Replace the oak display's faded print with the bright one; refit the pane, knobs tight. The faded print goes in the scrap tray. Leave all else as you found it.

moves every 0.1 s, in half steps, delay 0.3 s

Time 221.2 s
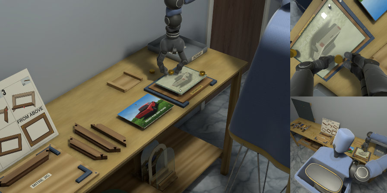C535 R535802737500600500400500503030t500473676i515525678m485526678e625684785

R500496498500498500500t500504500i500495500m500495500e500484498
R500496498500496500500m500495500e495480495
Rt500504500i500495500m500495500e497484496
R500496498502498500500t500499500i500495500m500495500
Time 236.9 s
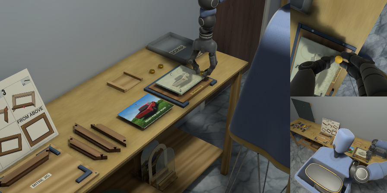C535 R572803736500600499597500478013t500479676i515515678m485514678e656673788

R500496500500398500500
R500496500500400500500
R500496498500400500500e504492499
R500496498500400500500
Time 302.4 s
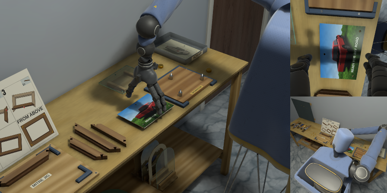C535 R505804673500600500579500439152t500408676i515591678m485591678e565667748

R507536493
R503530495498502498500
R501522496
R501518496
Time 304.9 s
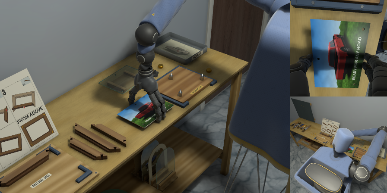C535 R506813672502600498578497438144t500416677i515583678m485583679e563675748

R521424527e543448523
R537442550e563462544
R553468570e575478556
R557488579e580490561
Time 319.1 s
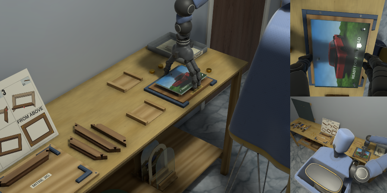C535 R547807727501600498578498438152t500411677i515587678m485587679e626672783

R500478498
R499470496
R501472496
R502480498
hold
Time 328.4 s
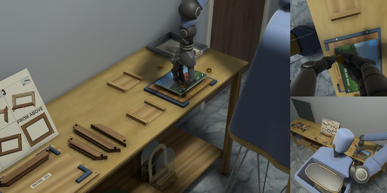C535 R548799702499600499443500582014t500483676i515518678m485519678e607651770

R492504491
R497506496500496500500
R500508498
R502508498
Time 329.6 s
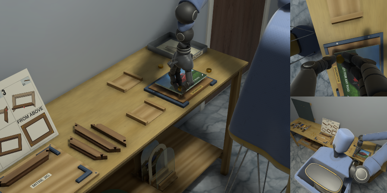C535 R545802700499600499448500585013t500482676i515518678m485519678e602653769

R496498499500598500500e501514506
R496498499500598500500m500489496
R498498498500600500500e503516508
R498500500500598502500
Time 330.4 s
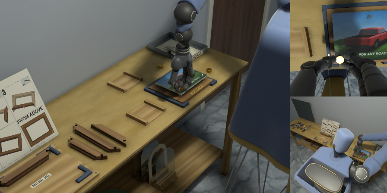C535 R544802700499600500577500564013t500482676i515518678m485518677e602659771

R500498502500598500500
R502500502500598500500e508518509
R502498502500598500500
R502498500502598500500
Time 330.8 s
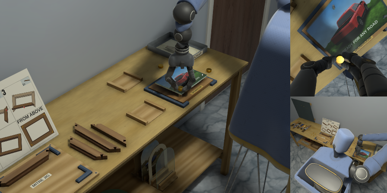C535 R544802701500600501600500499013t500482676i515518678m485518677e603662772

R504500499502600502500e508516509
R504500499500598502500
R504498499500598500500e512516510
R504498499500598500500
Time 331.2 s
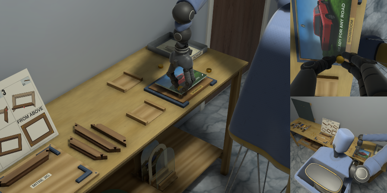C535 R544802702501600501575500433013t500482676i515518678m485518677e604665774

R504498497500598500500e512516510
R506498497500598500500
R505500495500598500500e510516508
R505500495500598500500
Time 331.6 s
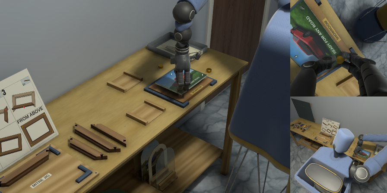C535 R545802702501600500513500401013t500482676i515518678m485519677e606668775

R503498495500598500500e509516506
R503498493502598500500
R503500493502598500500e505518507
R503500493500598500500e510516508
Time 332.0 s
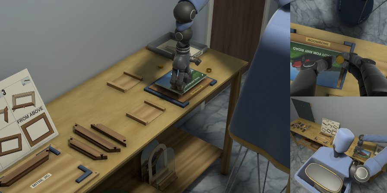C535 R545802702501600499445500417013t500482676i515518678m485519677e608671777

R503498493500598500500
R501500494500598500500e507516507
R501500494500598500500
R501498494500578502500
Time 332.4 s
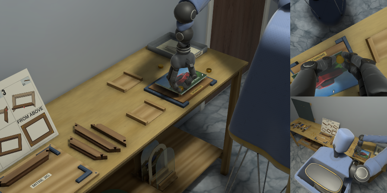C535 R546802701500600499404500473013t500482676i515518678m485519677e608673778

R501500496500540500500
hold
hold
R499498496502498500500t500510496i500492497m500491497
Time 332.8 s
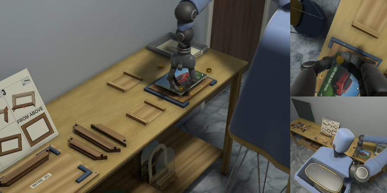C535 R546802701499600499406500533013t500483676i515518678m485519677e609676779

R499498496502494500500t500503499i500497499m500497499
R499500496500492500500t500499500i500501500m500501500
R500498498500484500500t500498500i500502500m500502500e507496503
R500498498500454500500t500497500i500503500m500503500
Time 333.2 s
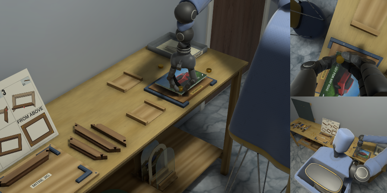C535 R546802701500600499406500534013t500482676i515518678m485519677e609677779

R499498496500422500500t500496500i500504500m500504500e499488496
R500498498500406500500t500493500i500506500m500507500
R500496498502404500500m500507500
R500496498500404500500i500503500m500502501e497490494
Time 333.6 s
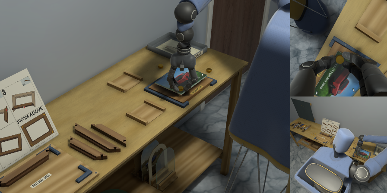C535 R546802700500600499401500511020t500479677i515521679m485522678e609676778

R500498498500402498500t500499500m500499500
R500498498500402500500
R500498498500402500500e500490498
R500496498502402500500m500499500
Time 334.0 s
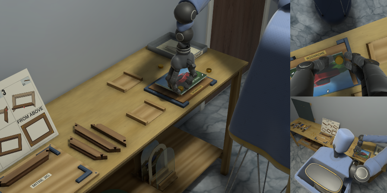C535 R546802701500600499417500444031t500473677i515526679m485528678e607673777

R499496496502402500500
R499498496500400500500e497490494
R500498498500398500500
R500496498500398500500
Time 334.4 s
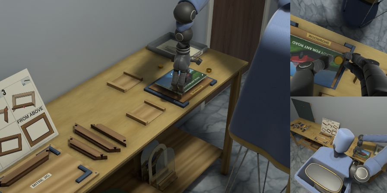C535 R545802701501600500465500406031t500473677i515526679m485526678e606670776

R500496498500400500500e499486494
R500498498502402500500
R500498498502404500500
R499498496500404498500e500494498
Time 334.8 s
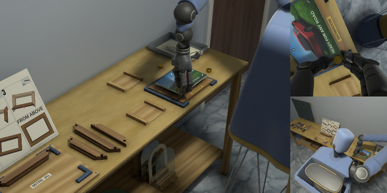C535 R545802701501600500537500407030t500473677i515526679m485526678e605668775

R500496498500402500500
R500496498500402500500e501488496
R502498500500404500500
R500498498500404500500
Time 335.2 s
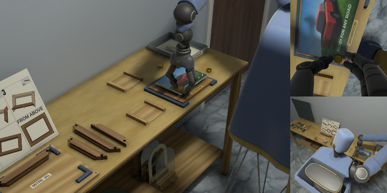C535 R545802701501600501592500462030t500473677i515526679m485526678e604664773

R500498498500402500500e501490496
R500496498500402500500
R500496498500404500500
R502498498500404500500e501492496
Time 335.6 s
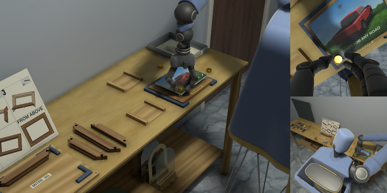C535 R545802701500600501595500531030t500473677i515526679m485526678e604662773

R500498498500402500500
R499496496500402500500
R500496498500402500500e504490497
R500498498502404500500
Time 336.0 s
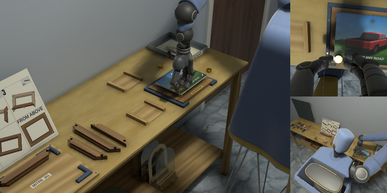C535 R545802701499600500560500580030t500473677i515526679m485526678e604659772

R500498498502404500500
R500496498500420500500e501492496
R500496498500458500500
R502498498500488500500
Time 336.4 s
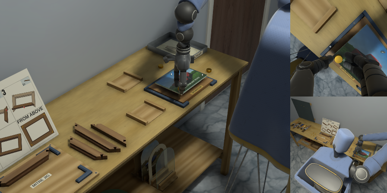C535 R545802701499600500484500599030t500473677i515526679m485526678e603656770

hold
hold
Rt500505500i500494499m500495500
R499496496500502500500
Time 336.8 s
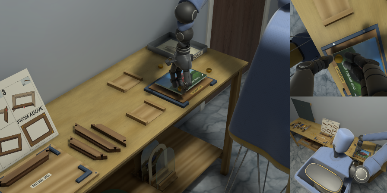C535 R545802701499600499457500590030t500473677i515526679m485526678e603654769

Rt500505500i500494500m500495500
R500498498500504500500t500502500i500495500m500495500
Rt500500499i500495500m500495500
Ri500495500m500495500
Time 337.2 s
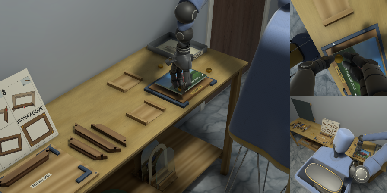C535 R545802701499600499458500591023t500477677i515521678m485522678e603654770

R500498498500502500500i500495500m500495500
Ri500495500m500495500
R501498496500504500500t500503499i500498499m500498499
Rt500509497i500494497m500495497
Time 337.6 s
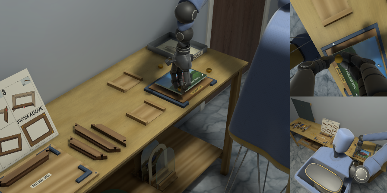C535 R545802701499600499460500591018t500476676i515516678m485517678e603654770

Rt500515495i500490495m500490495
R499496496502508500500t500515495i500488495m500489495e503512508
R500496498500542500500m500489496e516546524
R500496498500578500500
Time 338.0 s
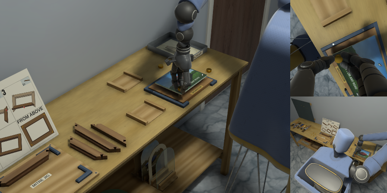C535 R545802701499600499462501592015t500478676i515515678m485515678e603655770

R502496498500596500500
R501496496502600500500
R499496496500602500500e505516507
R500496498500600502500
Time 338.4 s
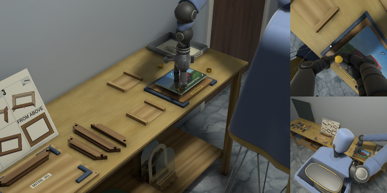C535 R545802701499600499498501600014t500478676i515515678m485514677e605661773

R502496498500600502500
R502498498500600500500e503512504
R500498498500602500500
R500496498502600500500
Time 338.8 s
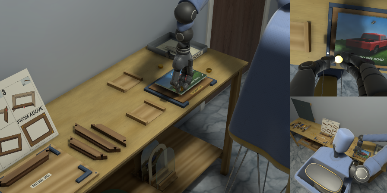C535 R545802701499600500565501576013t500478676i515515678m485514677e605664774

R502496498500600500500
R502498498500600500500e503514504
R502498498500600500500
R502496498502600500500
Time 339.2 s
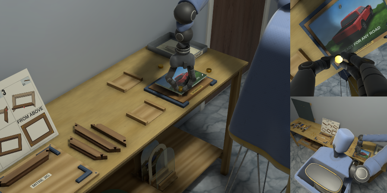C535 R545802701500600501598500522013t500478676i515515678m485514677e605667775

R502498498500600500500e505514505
R502498498500598500500e502494500
R502496498500596500500e502494498
R502496498500598500500
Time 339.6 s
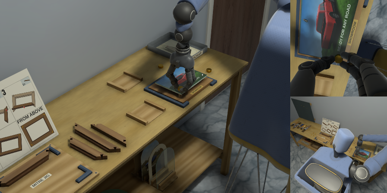C535 R545802701501600501583500444013t500478676i515514678m485514677e605670776

R502498498500600500500e507512505
R502498498500600500500
R501496496502600500500
R501496496500600500500e510518508
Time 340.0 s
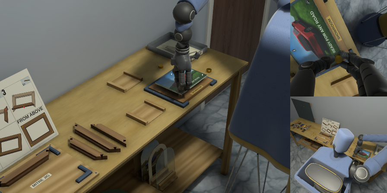C535 R545802701501600500526500403013t500478676i515514678m485514677e606670776

R501498496500600500500
R502498498500600500500e512514508
R502496498500600500500
R501496496500600500500e512514508
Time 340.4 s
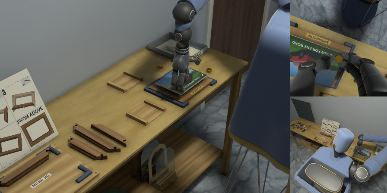C535 R545802701501600500463500407013t500478676i515514678m485514677e606672777

R501498496500600500500
R501498496500600500500e509514506
R501496496500600502500
R501496496502594502500
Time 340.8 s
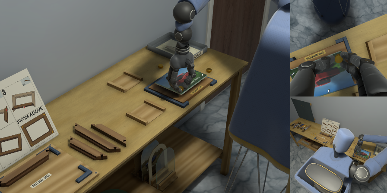C535 R545802701501600499407500463013t500478676i515515678m485514677e608675778

R499498496500560500500
R499498496500524500500
hold
hold
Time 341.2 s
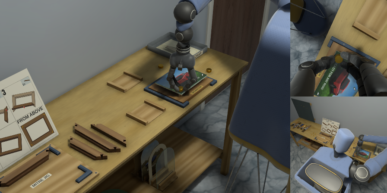C535 R545802701500600499405500530013t500479676i515515678m485514677e609678779

R499496496500496500500t500511496i500491497m500493498e504496501
R499496496500494500500t500504499i500497499m500498499e504494501
R499498496500492500500t500499500i500501500m500501500
R500498498500486500500t500498500i500502500m500502500
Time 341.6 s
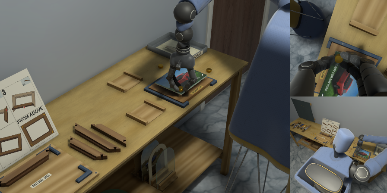C535 R545802701500600499406500535013t500478676i515515678m485514677e609679779

R500498498500454500500t500497500i500503500m500503500
R500498498500420500500t500496500i500504500m500504500e499490496
R499498496500402500500t500494500i500509500m500510500
R499496496500398500500t500497500i500507500m500508500
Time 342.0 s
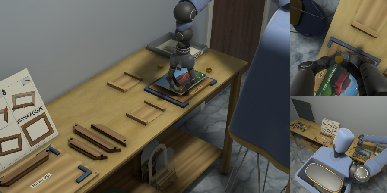C535 R545802701500600499403500526018t500476676i515517678m485516678e609678779

R502498498502400500500t500501500e500492500
R502498498502400500500t500502500
R500496498500400498500e497486496
R500496498500400498500
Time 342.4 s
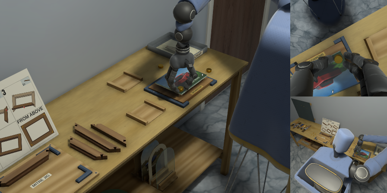C535 R545802701500600499406500466030t500471676i515524678m485524678e608676778

R500496498500400500500e497490494
R501498496500400500500
R502498498500400500500e499486496
R502498498500400500500
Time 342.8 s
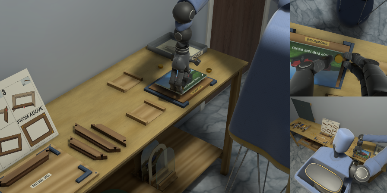C535 R545802701501600499461500408030t500473676i515525678m485526678e607673777

R500496498502400500500
R500498498502400500500e497490496
R500498498500400500500
R499498496500400500500e502488498
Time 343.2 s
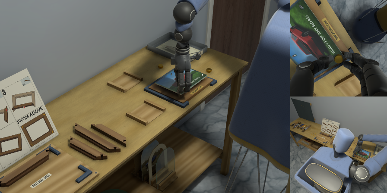C535 R545802701501600500532500405030t500473676i515525678m485526678e606670776

R499498496500400500500
R500496498500400500500e501486496
R502498498500400500500
R502498498500400500500
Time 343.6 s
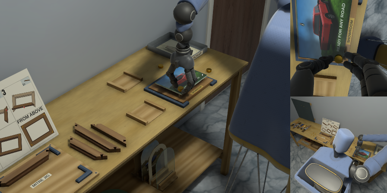C535 R545802701500600501587500451030t500473676i515525678m485526678e605667775

R502498498500400500500e504494499
R500496498500400500500
R500496498502400500500e502488498
R500498498500400500500
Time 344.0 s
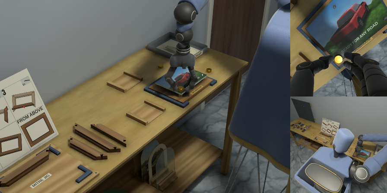C535 R545802701500600501598500521030t500473676i515525678m485526678e604664774

R499498496500400500500e504488497
R502498498500400500500
R502496498500400500500
R500496498500402500500e501490496
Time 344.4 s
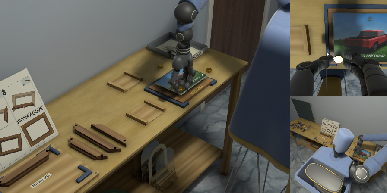C535 R545802701499600500566500575030t500473676i515525678m485526678e604662773

R500498498502402500500
R500498498502408500500
R501498496500444498500
hold
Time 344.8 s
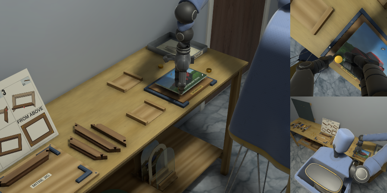C535 R545802701499600500491500600030t500473676i515525678m485526678e604659772

R502498498500498500500
hold
hold
Rt500505500i500495500m500495500
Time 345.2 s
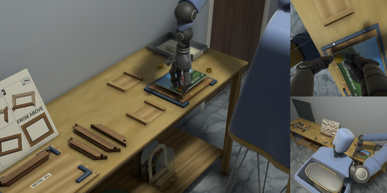C535 R545802701499600499458500591030t500473676i515525678m485526678e603657771

R499498496500502500500
Rt500505500i500495500
R500498498500502500500t500499500i500494500m500495500
R500498498500502500500t500499500i500495500m500495500
R500498498500504500500i500494500
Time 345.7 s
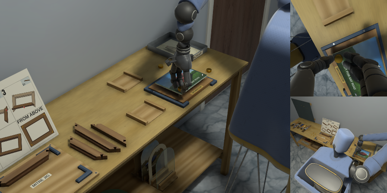C535 R545802701499600499458500591024t500476677i515522678m485523678e604658771

Ri500494500m500495500
Ri500499500m500495500
R502496498500502500500m500499500
Rt500506498i500494497m500497498
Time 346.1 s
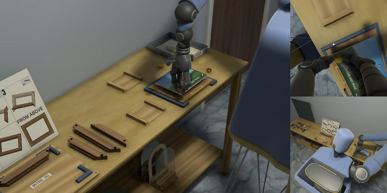C535 R545802701499600499460501592019t500476677i515517678m485517678e604658771

R501498496500504500500t500511496i500490496m500494497
R499498496502510500500t500512496i500489496m500492497e500498502
R500498498502542500500
R502498498500578500500t500510497i500491497e505510505
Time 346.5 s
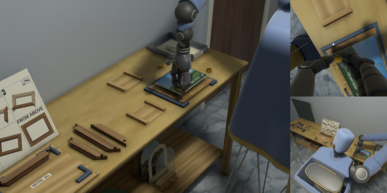C535 R545802701499600499461501592018t500476677i515516679m485516679e604658771

R502496498500596502500
R502496498500598502500t500512496i500490496m500491497
R499498496500600500500t500514495i500488495m500490496e503516508
R499498496500602500500
